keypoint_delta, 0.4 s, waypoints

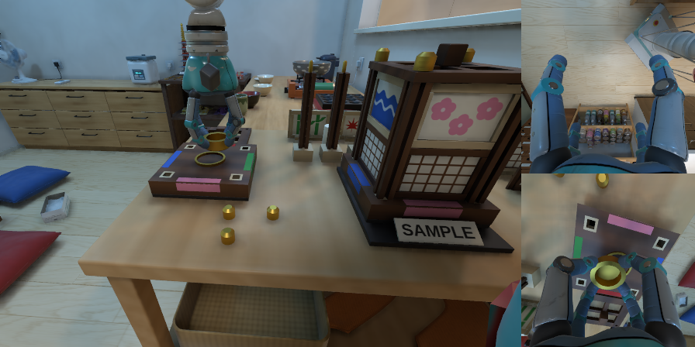R -76 146 381, 0 100 0, -83 0 56, 40, tips 0 -27 123, 27 0 123, 0 27 123, -27 0 123. L -458 -104 -143, 0 100 0, 76 0 65, 126, tips 0 73 123, 73 0 123, 0 -73 123, -73 0 123. Base. Head -41 30. Camera 228, 0 50 87, 100 0 0

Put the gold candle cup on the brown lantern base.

R483518509486500509511500492t500516493i475500488m500476489r525500488 L500500500 B500500500
